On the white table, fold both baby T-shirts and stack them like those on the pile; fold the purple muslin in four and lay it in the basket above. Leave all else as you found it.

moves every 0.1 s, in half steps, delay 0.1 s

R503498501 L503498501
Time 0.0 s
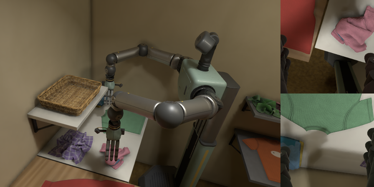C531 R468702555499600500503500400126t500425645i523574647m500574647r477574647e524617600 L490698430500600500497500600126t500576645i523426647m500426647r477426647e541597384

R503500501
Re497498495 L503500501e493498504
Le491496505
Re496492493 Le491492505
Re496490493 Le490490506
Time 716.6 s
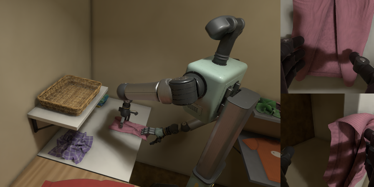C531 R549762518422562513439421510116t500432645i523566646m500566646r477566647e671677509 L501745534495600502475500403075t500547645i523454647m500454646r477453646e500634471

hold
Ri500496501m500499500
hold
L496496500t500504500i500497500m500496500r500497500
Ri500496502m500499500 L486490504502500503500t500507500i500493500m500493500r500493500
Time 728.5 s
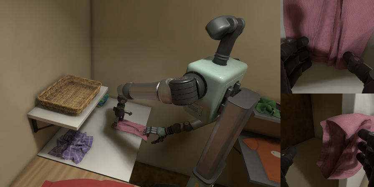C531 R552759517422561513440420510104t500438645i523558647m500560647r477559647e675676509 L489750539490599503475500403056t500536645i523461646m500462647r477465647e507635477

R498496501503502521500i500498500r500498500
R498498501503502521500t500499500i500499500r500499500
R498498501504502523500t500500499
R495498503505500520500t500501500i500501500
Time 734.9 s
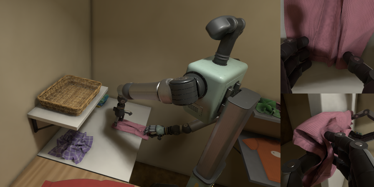C531 R545751520410540519461408508002t500489646i523504647m500510649r477506648e672677507 L489750539490599503475501403056t500536645i523462646m500462647r477465647e506635476

hold
hold
L501498497500500500500
hold
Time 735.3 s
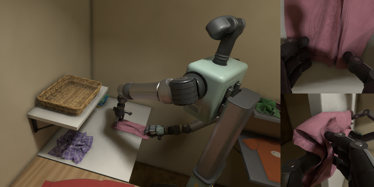C531 R545751520410540519461408508002t500489646i523504647m500510649r477505648e672677507 L489750539490599503475501403056t500536645i523462646m500463647r477465647e507635477

hold
L500500500
Lt500501500
Lt500507501i500495501m500494501r500494501
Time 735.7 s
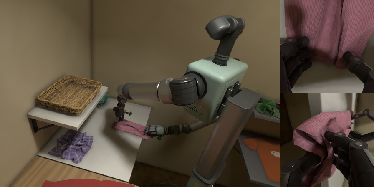C531 R545751520410540519461408508002t500489646i523504647m500510649r477505648e672677507 L489750539491600503475501403055t500536645i523462646m500463647r477465647e506635476

Lt500516501i500487501m500486500r500485500
Lt500520500i500483500m500483500r500480500
Li500484499m500485499
Li500488499m500488499
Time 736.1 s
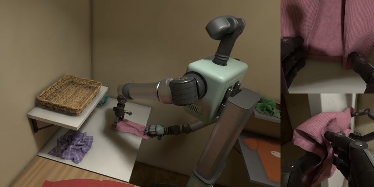C531 R545751520410540519461408508002t500489646i523504647m500510649r477505648e672677507 L489749539491600503475501403083t500551646i523450647m500450647r477450647e506635476

Li500491499m500492498
hold
hold
Li500498500m500502501
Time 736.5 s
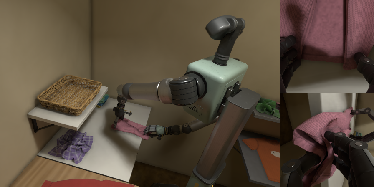C531 R545751520410540519461408508002t500489646i523504647m500510649r477505648e672677507 L489750539491600503475501403098t500557645i523441646m500440645r477445647e506635477

Lm500504501
Li500501501
Li500502501
Li500500501
Lt500498501i500502501m500503501r500501500
Lt500493501i500505501m500505501r500503500
L501494497t500489501i500507501m500506501r500505501
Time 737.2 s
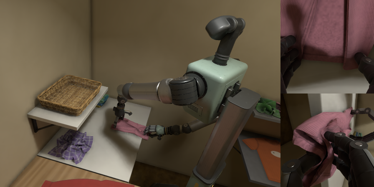C531 R545751520410540519461408508002t500489646i523504647m500510649r477505648e672677507 L489750539491600503475501403095t500557645i523441647m500444646r477445647e507635477

L500484496498500501500i500506500r500504500
L500468493t500495500
L504450486498500501500t500500499i500501500
L502444471t500510499i500497499m500495499r500495499
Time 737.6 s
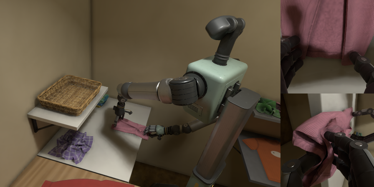C531 R545751520410540519461408508002t500489646i523503647m500510649r477505648e672677507 L489746538490599503475500403080t500548646i523448647m500449647r477450647e504634475

L499454447501496502500
R503506498 L497470423502490503500
R502496496499500494500 L497478414502490503500r500498500
R501488497498500492500 L497478414501490502500
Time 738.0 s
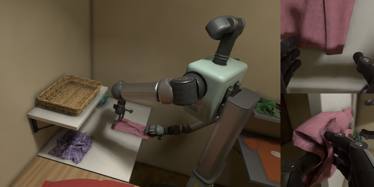C531 R545751520410540519461408508002t500489645i523503647m500510649r477505648e672677507 L489737528488599503479500402093t500556645i523445647m500445647r477446646e491629462

R500482500499500494500 L498480416501490502500e461484425
R500478500499500494500r500491496 L498478416501490502500
R500476500499500494500 L499478418501490502500
R500474500499500494500r500495498 L498478416502490503500
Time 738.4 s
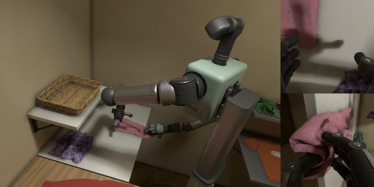C531 R545747520412544518457410509002t500490645i523500646m500510649r477497644e675676507 L488732510487599503486502401095t500557645i523445646m500445646r477445646e482627444

R496476500499500494500 L498480416502490503500
R492478502498500492500 L497478414501490502500
R490478503497500490500 L497478414501490502500
R492478502498500489500 L499480418501490502500
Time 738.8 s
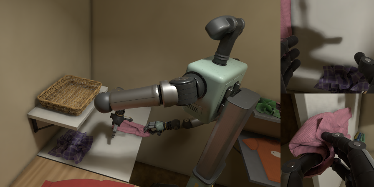C531 R544742520415549518452413510002t500490645i523500646m500510649r477495644e676675508 L488727492484599504494503400095t500557645i523445646m500445646r477445646e478624426

R494476501498500489500 L499480418502490503500
R494476501497500490500 L499478418502490503500
R492478502497500490500 L499478415502490503500
R492480502499500491500 L499478418501490502500
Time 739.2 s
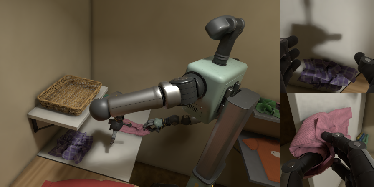C531 R542738521419556517445417512002t500490645i523500646m500510649r477495644e675675509 L487723473482598504501505400095t500557645i523445646m500445646r477445646e477619408

L499478418501490502500
L498480429501492502500
L501488458501496502500
hold
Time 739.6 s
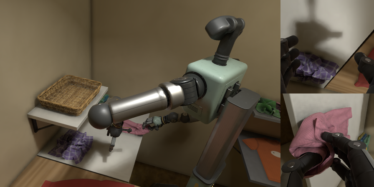C531 R541735521421560516442420512002t500490645i523500646m500510649r477495644e674676510 L486718456480598504508506401095t500557645i523445646m500445646r477445646e480613391

hold
hold
R503498501
hold
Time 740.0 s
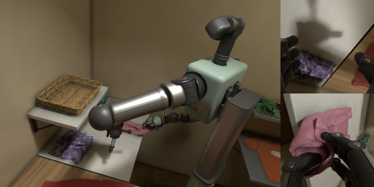C531 R541736521421560516442420512002t500490645i523500646m500510649r477495644e674676510 L486718455480598504509506401095t500557645i523445646m500445646r477445646e481612389

L503498498
hold
hold
Ri500501499r500503500
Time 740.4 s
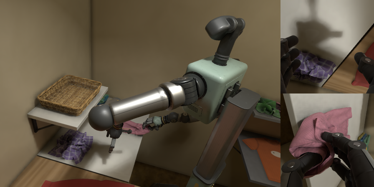C531 R541735521421559516442420512002t500490645i523500646m500510649r477495644e674676510 L486718455480598504509506401095t500557645i523445646m500445646r477445646e481612389

Ri500504500r500504500
Ri500504500r500504500
Ri500504500m500483493r500504500
Ri500504500r500505501
Ri500504500r500506501
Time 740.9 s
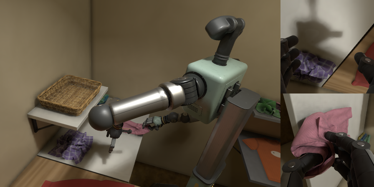C531 R541735521421559516442420512001t500491645i523506646m500510649r477500644e674676510 L486718455480598504509506401095t500557645i523445646m500445646r477445646e481612389

Ri500504499r500506501
Ri500505500r500506501
Ri500505500r500507501
Rr500507502
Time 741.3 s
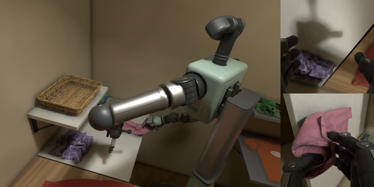C531 R541735521421559516442420512001t500492645i523511646m500511650r477506645e674676510 L486718455480598504509506401095t500557645i523445646m500445646r477445646e481612389

Rr500506501
hold
hold
hold
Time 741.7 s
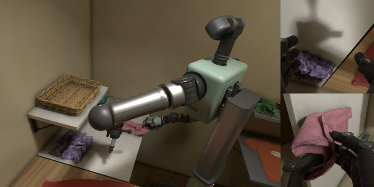C531 R541735521421559516442420512001t500492644i523514646m500511650r477514646e674676510 L486718455480598504509506401095t500557645i523445646m500445646r477445646e481612389

R497486502499500494500
R489474504496500489500
R483468507496500486500
R485468506496500486500
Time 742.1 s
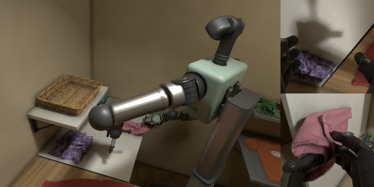C531 R539732522425564515437423513001t500492644i523514646m500511650r477514646e673676510 L486718455480598504509506401095t500557645i523445646m500445646r477445646e481612389

R485466506496498486500
R485470506496498486500 L504498500
R482474506497500488500
R481480507497500488500
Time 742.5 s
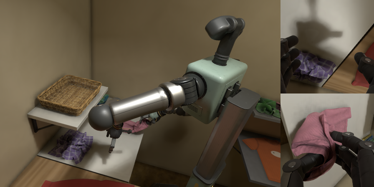C531 R536726523432572513430431514001t500492644i523514646m500511650r477514646e667678512 L486718455480598504509506401095t500557645i523445646m500445646r477445646e481612389

R479480508497500488500
R481482507497500488500
R479482508498500489500
R481482507498500489500
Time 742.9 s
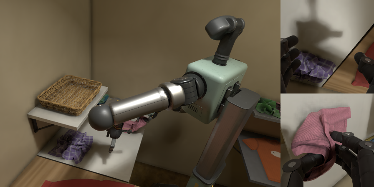C531 R531723525439578512424437516001t500492644i523514646m500511650r477514646e659680512 L486718455480598504509506401095t500557645i523445646m500445646r477445646e481612389

R481482507497500488500
R479482508497500488500
R478486506497500490500
R474490508497500490500
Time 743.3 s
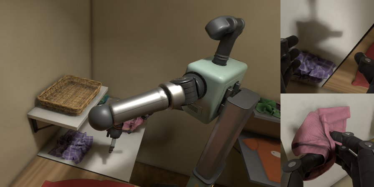C531 R526719526446583511418445517001t500492644i523514646m500511650r477514646e649681511 L486718455480598504509506401095t500557645i523445646m500445646r477445646e481612389

R475494510498500489500
R475494510498500489500
R475494510498500489500
R476492507498500489500
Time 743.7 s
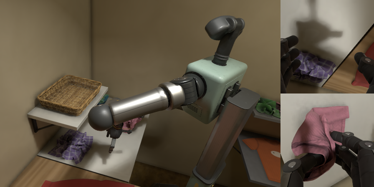C531 R520718528452587509414451518001t500492644i523514646m500511650r477514646e639681509 L486718455480598504509506401095t500557645i523445646m500445646r477445646e481612389

R486494504
hold
hold
hold
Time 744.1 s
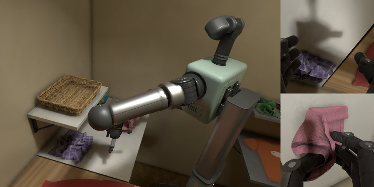C531 R517718529456589509413455518001t500492644i523514646m500511650r477514646e632680509 L486718455480598504509506401095t500557645i523445646m500445646r477445646e481612389

hold
hold
hold
hold
hold
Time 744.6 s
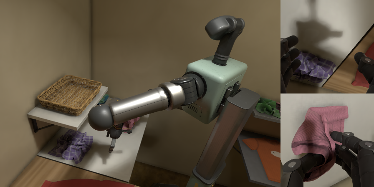C531 R518718529456589509413455518001t500492644i523514646m500511650r477514646e632680509 L486718455480598504509506401095t500557645i523445646m500445646r477445646e481612389

hold
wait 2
Re496498514
R503498501e497496523
Re496496525
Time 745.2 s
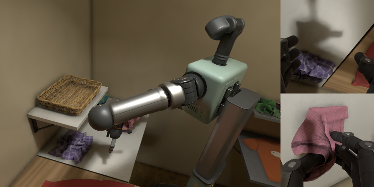C531 R518717529456589509413455518001t500492644i523514646m500511650r477514646e632680510 L486718455480598504509506401095t500557645i523445646m500445646r477445646e481612389

R501500502e490496522
R490504503498502497500e475496512
R479508508498502492500e459492505 Le498494504
R473510509497502490500
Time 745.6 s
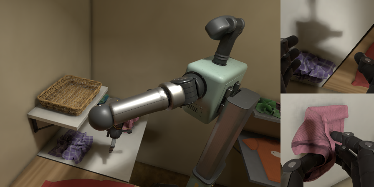C531 R516718529457590509412456519001t500492644i523514646m500511650r477514646e630679515 L486718455480598504509506401095t500557645i523445646m500445646r477445646e481612389

R473510509498504492500
R474510511498504492500
R476512511498502492500
R482512508499502494500
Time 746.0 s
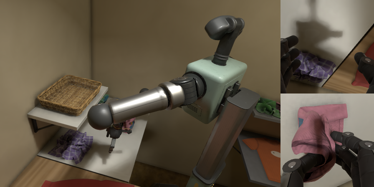C531 R509721532464593508410463522001t500493644i523514646m500511650r477514646e621677516 L486718455480598504509506401095t500557645i523445646m500445646r477445646e481612389

R485512506499502494500
R487514505499502494500
R485514506500500496500
R485514506500500496500
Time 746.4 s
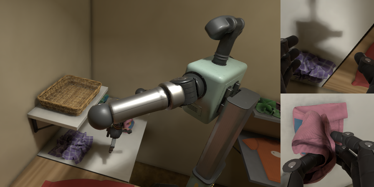C531 R506725533468595507408468523001t500493644i523514646m500511650r477514646e614674517 L486718455480598504509506401095t500557645i523445646m500445646r477445646e481612389

R485514506499502494500
R485516506499502494500
R483514507500500496500
R485516506500500496500
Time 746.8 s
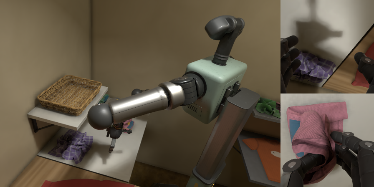C531 R502728534473596507407472524001t500493644i523514646m500511650r477514646e608671518 L486718455480598504509506401095t500557645i523445646m500445646r477445646e481612389

R487520505497500495500
R485520506497500495500
R487518505499500494500e462474518
R493510504e475480517
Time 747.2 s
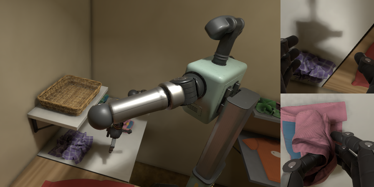C531 R498733536477597505406476524001t500493644i523514646m500511650r477514646e601668520 L486718455480598504509506401095t500557645i523445646m500445646r477445646e481612389

hold
hold
hold
hold
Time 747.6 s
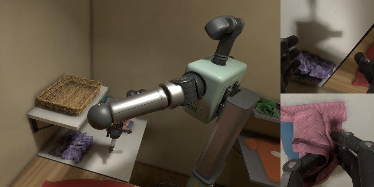C531 R497734536478597506406477524001t500493644i523514646m500511650r477514646e599666522 L486718455480598504509506401095t500557645i523445646m500445646r477445646e481612389

hold
hold
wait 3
R498494501
R493492504500496500500
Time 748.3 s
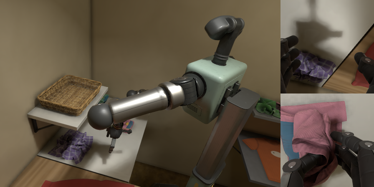C531 R497734536478597506406477524001t500493644i523514646m500511650r477514646e599666522 L486718455480598504509506401095t500557645i523445646m500445646r477445646e481612389

R489490504
R490492503500496500500
R493496504e477482513
R493496504e478480515
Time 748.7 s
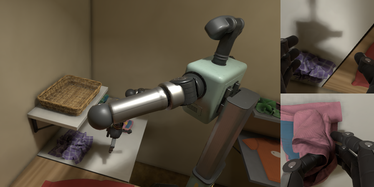C531 R494733537478597505405478521001t500493644i523514646m500511650r477514646e596664522 L486718455480598504509506401095t500557645i523445646m500445646r477445646e481612389

R494498506
R493500504
R492500502
R494498501
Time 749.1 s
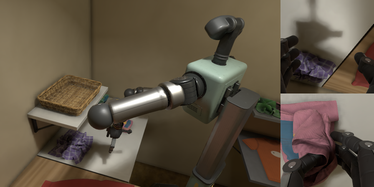C531 R492733538478597505405477521001t500493644i523514646m500511650r477514646e593661524 L486718455480598504509506401095t500557645i523445646m500445646r477445646e481612389

R497498502
hold
hold
hold
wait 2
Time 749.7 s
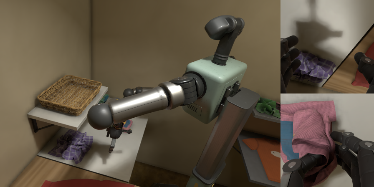C531 R491733538478597505405477521001t500493644i523514646m500511650r477514646e591659525 L486718455480598504509506401095t500557645i523445646m500445646r477445646e481612389

R504496500
hold
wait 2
R510490497
R516482495501500502500
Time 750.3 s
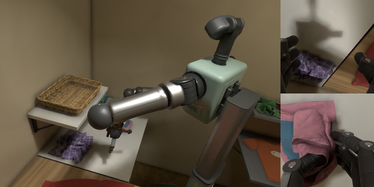C531 R491733538478597505405477521001t500493644i523514646m500511650r477514646e592660525 L486718455480598504509506401095t500557645i523445646m500445646r477445646e481612389

R518480494
R518480494499500503500
R516480495500498504500
R516480495
